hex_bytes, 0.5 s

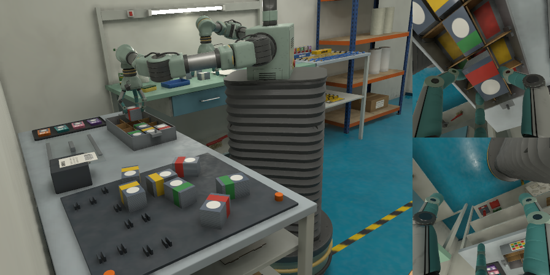R -12 278 1798, 0 100 0, -40 0 -92, 142, tips 0 -82 147, 71 41 147, -71 41 147. L -353 368 1471, 0 100 -1, -85 -1 -53, 59, tips 0 43 147, 29 -20 146, -28 -20 146. Base. Camera 478, -3 34 94, 100 8 0

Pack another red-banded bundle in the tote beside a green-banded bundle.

8008008008008008000008008008008008008008008008008007F28E4800800800AF9800800800800800800800800800800800800
